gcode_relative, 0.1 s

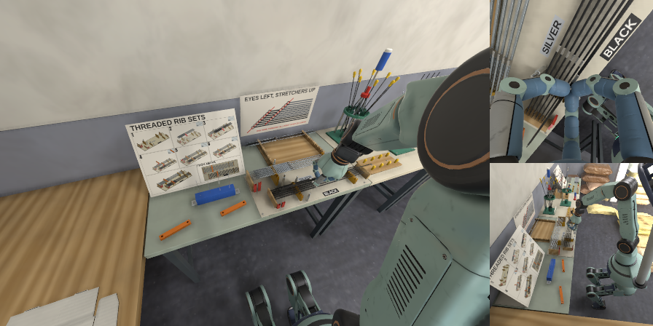R 386 -217 86, 23 0 -97, -97 -1 -23, 2, tips 0 -11 131, 7 4 133, -6 4 133. Base. Head -18 45. Camera 86 185 586, 67 -22 -71, -31 -95 0

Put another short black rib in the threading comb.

G91 G1 X-1.0 Y-0.6 Z-0.8 A0.0 B0.0 C0.0 S0.0
